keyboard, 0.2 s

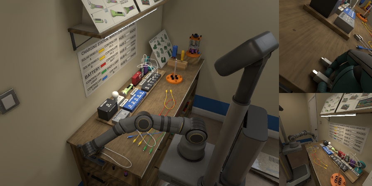R -250 1000 744, -19 98 11, 50 0 87, 6, tips 15 26 89, 15 52 90, 6 37 61. Base. Camera 1002, 0 60 80, 100 0 0

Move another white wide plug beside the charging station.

> z3 thumb 0 0 -1
